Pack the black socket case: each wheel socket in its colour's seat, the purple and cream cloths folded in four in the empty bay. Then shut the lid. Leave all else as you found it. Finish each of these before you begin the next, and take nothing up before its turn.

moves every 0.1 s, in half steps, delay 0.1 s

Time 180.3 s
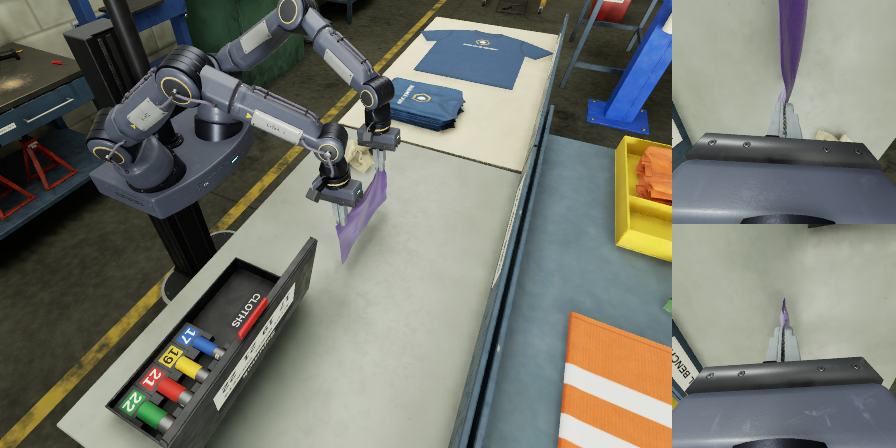C546 R502673413510599494412512546002e425583429 L531673468511599496412512545002e473584522

R422550538493500502500 L422550540505500497500
R414548544494500498500 L414546544502500494500
R417552543495500496500 L417552543502498494500
R425562537495500496500 L425562537502498492500
R433572531495502496500 L432572532500500492500
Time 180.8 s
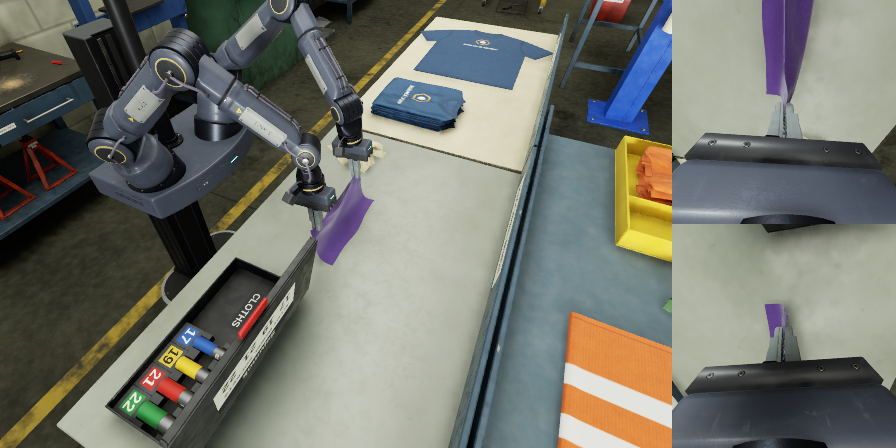C546 R484688423508599487412513545002e422576435 L512688478514599501411512545002e468577523

R437574530493502496500 L437574530500500492500
R439568530493500496500 L439568530500500494500
R444556529495500496500 L442554529500500494500
R447542524497500497500 L447542524
R455530520496500499500 L457532521501500496500
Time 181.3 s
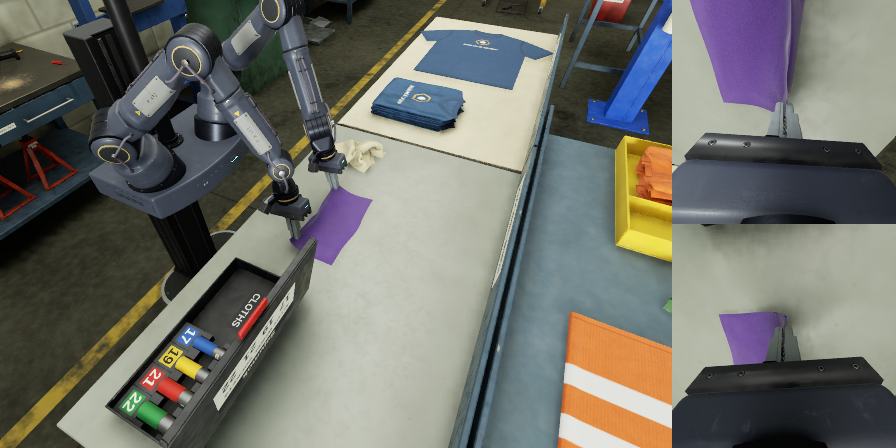C546 R468706431512598482412519544002e426579448 L496706486521598501412518545002e463577512

R466520515 L466520517501498496500
R480510511 L480510511
hold
hold
hold
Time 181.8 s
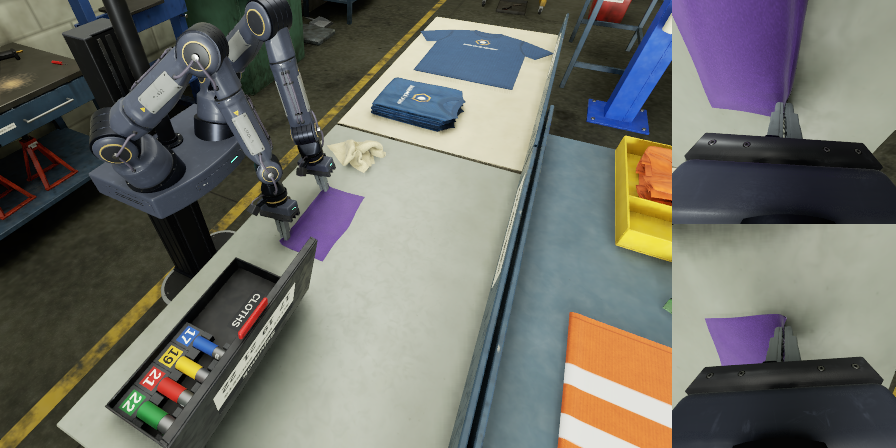C546 R461711435512597480412520544002e427581456 L489711490523597502412520544002e457579500

L498498499
hold
R498500499501500498526 L498498499500500500526
hold
hold
hold
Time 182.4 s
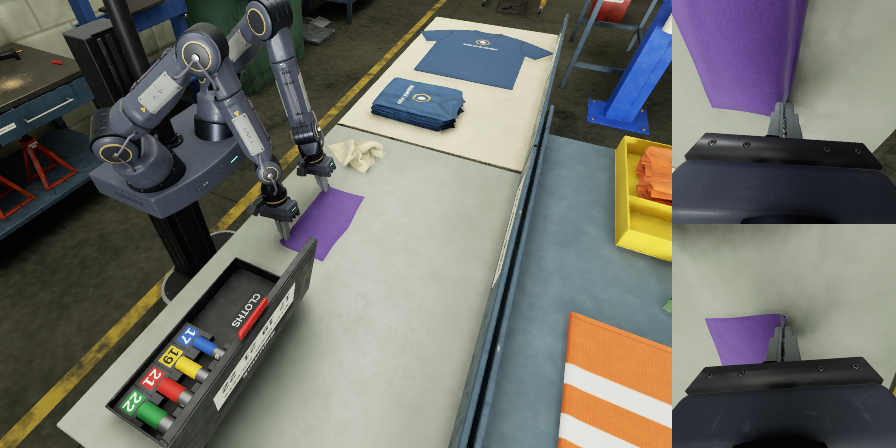C546 R461711435512597481413520544008e427581455 L489711490523597502412520544002e458578501

hold
hold
hold
hold
R491492504 L492494506
R477482508 L479482515
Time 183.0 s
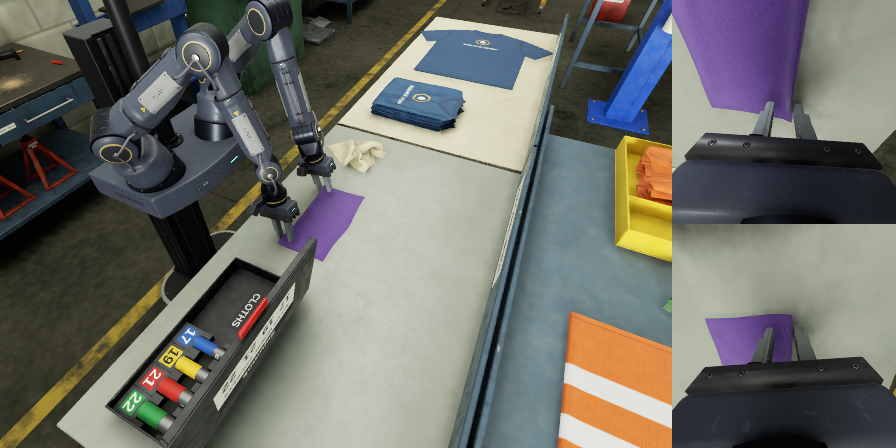C546 R461711435513597481413520544028e427581455 L489711490523597502412520544028e457578501

R472460504501500502513 L477460521499502502514
R480436496507496506500 L492434521500502508500
R497430495510488507524e450450421 L511426518499500512524
R515440500510476509500e461466420 L526430518496500513500
R525460507506466508507e480488440 L529448515497502512530
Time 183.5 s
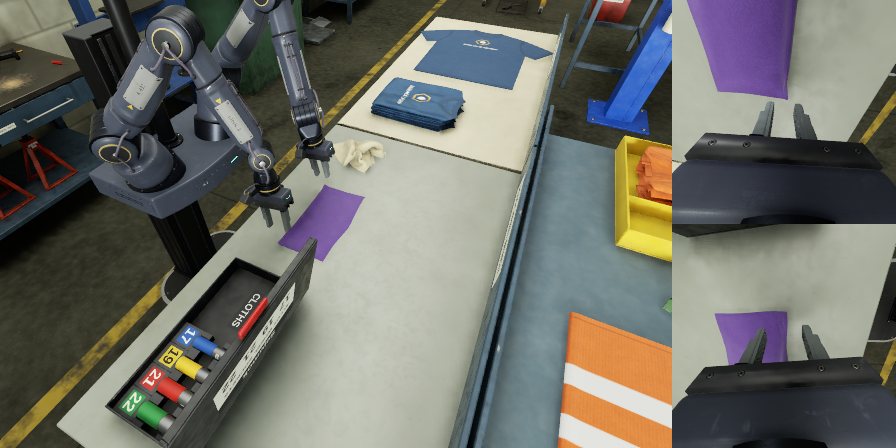C546 R457698435510599486409514540052e418571448 L488697494517599501412515544034e458569519

R528476512505464506500 L527464514497502510500
R527488514503464505505 L523474513496500505508
R526492518501464504500 L521480512497500503500
R524496519501462504504 L519482512497500503505
R523498521501462504500 L519484512496500505500
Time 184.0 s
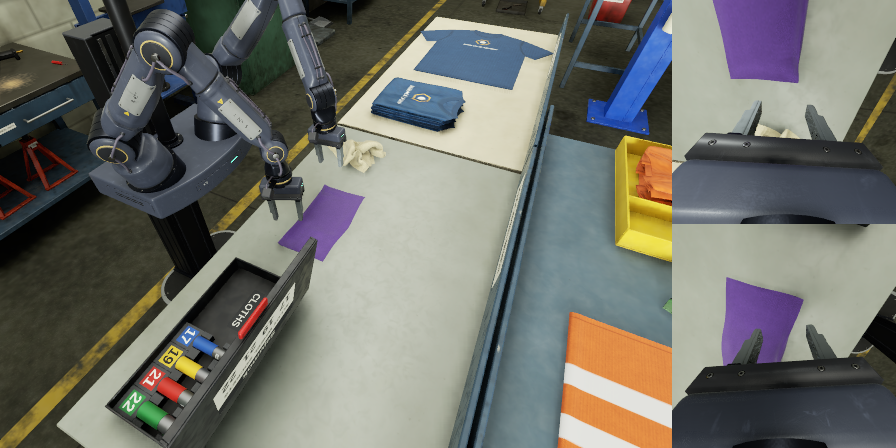C546 R465693438508599492401508508067e416570437 L495689498510599498411510545068e461568537

R524498519501462502505 L519484514497500503504
R524498519501462502500 L521484514497500503500
R522498519501462502504 L519484512495500503505
R522498519501464502500 L519484512497500503500
R523498521501464504505 L519484512497500503504
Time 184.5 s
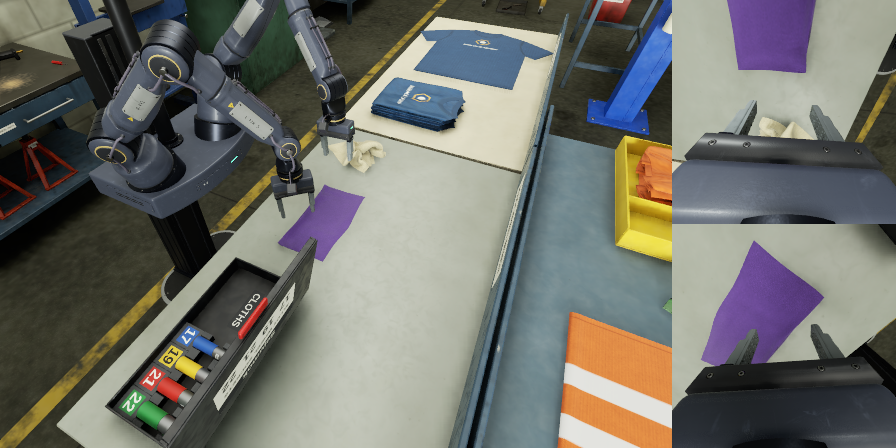C546 R472693443507600495404505473076e419573434 L501685501507600494411509545077e462569544

R523498521501462504500 L521484512497500503500
R524498519501462502504 L519484512497500503504
R522498519501464502500 L519484512497500503500
R522496519501464504505 L519484514497500503505
R524498519501462504500e517526486 L519484512495502503500
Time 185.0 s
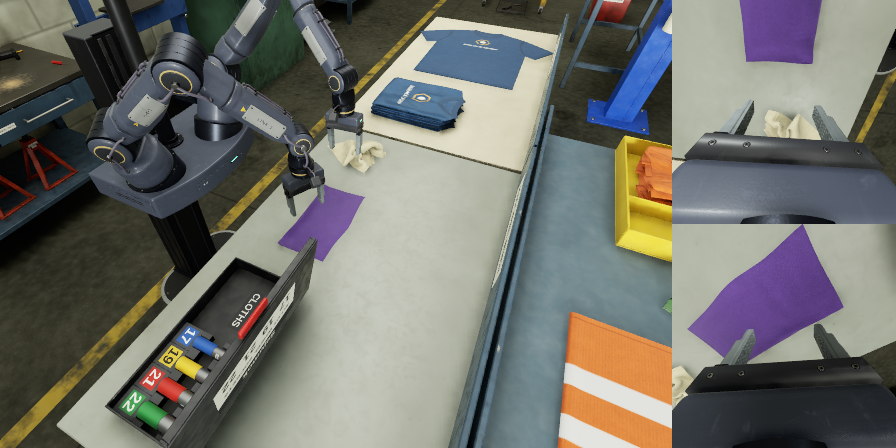C546 R478692449504600498418502442090e422578431 L507681505503600492411507545090e462570549

R524498519501462502504 L519484512497500503504
R522498519501464502500 L519484512497500503500
R522496519501464502504 L518484511497500503504
R520498518501466502500 L517484513497500503500
R517498513501470502500 L514488508
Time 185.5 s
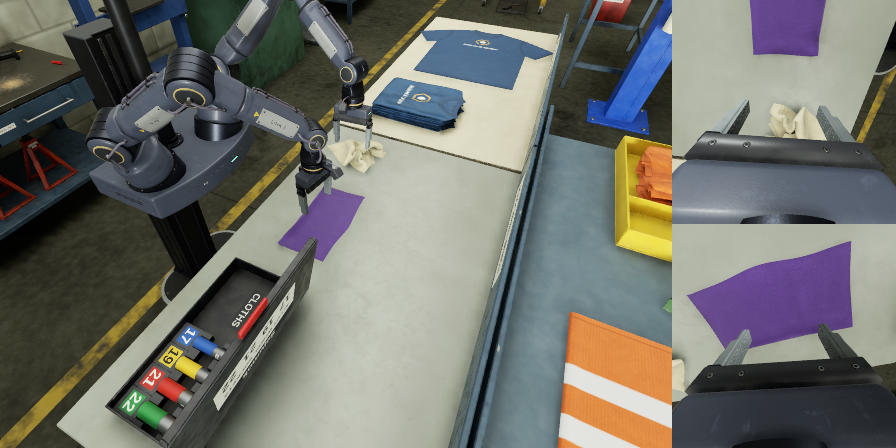C546 R485692454501600500442500418098e426584430 L512677508500599488411505545098e463571553

R512498510501478502500 L510490507498500501500
R507498506500486500500 L505494504
R501498502500494500500
R499498502500500500503 L498498499500500500503
hold
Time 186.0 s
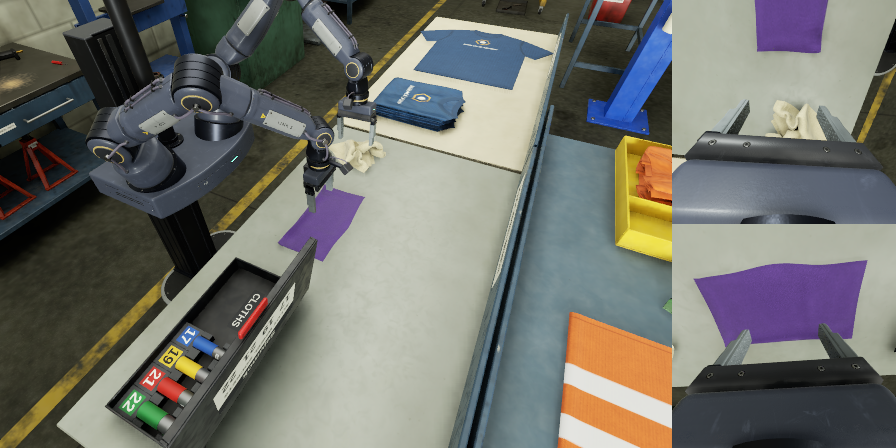C546 R488692456500600500455500411098e429588430 L515676509499599487411505545098e464572555

hold
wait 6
L496498499
hold
hold
hold
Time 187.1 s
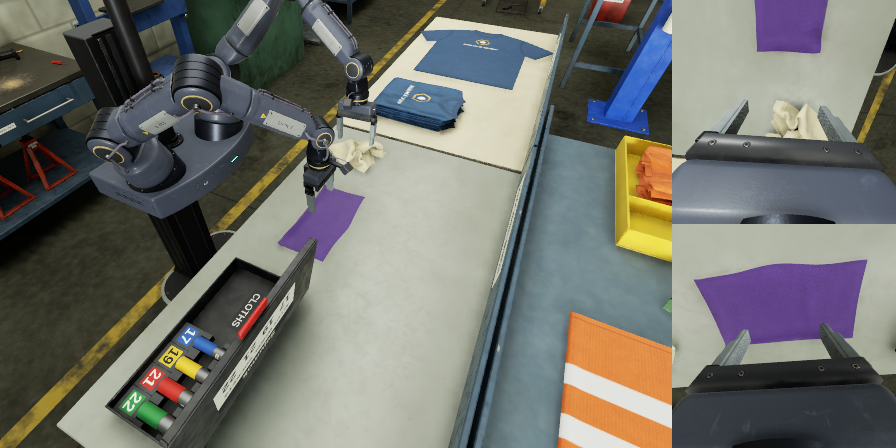C546 R488692456500600500454500411101e429588430 L515676509499599487411505545101e464572555

R499516498500498500491
R501536498500496500475
R504560499500494500500
R506570500500492500469
R504568499500492500500
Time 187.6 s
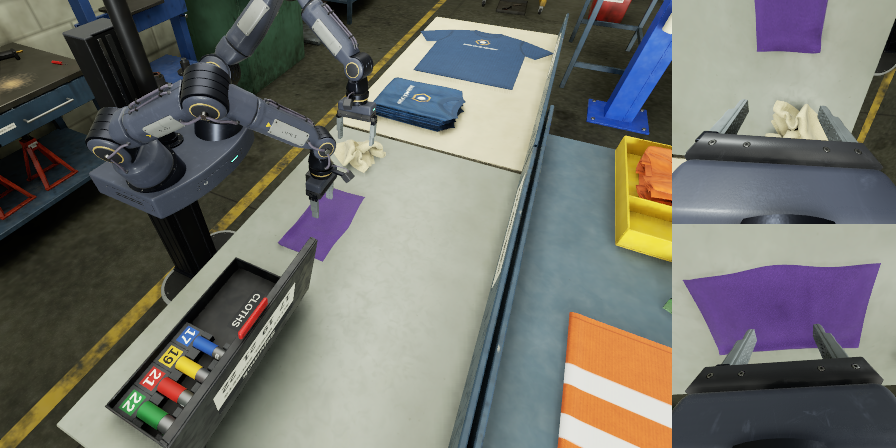C546 R489701456500600500457500410075e432592431 L515676509499599487411505545101e464572555

R502558499501494498500
R500542500
R498528499501500498487
R498512499500500500500
R498504499500500500490
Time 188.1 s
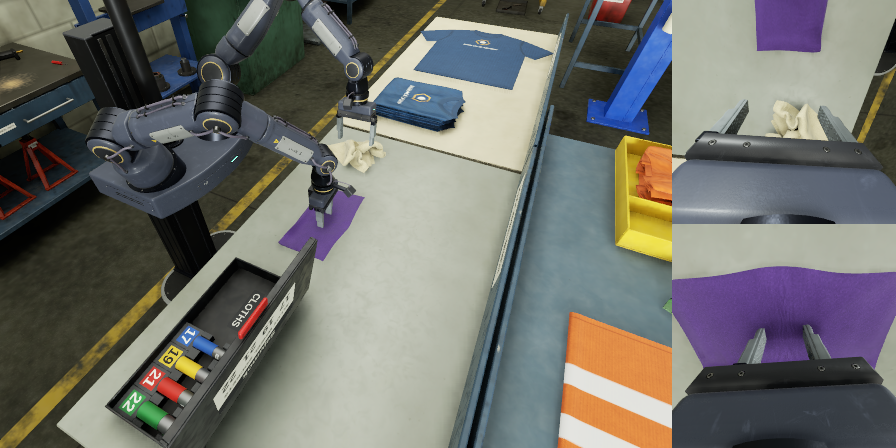C546 R490713456500600500460500408053e436601432 L515676509499599487411505545101e463572555

R498504499500500500490
R496504499500500500490
R496504499500500500490
R496504501500500500490
R494504498500500500490
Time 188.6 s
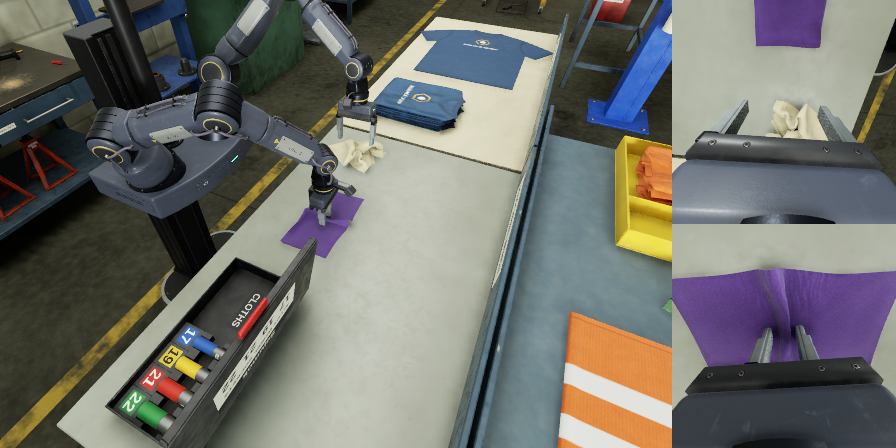C546 R490713456501600500460500408026e436602432 L515676509499599487411505545101e464572554

R494504498500500500490
R494504498500500500490
R496504501499500502493
R496504501499500502493
R496502501
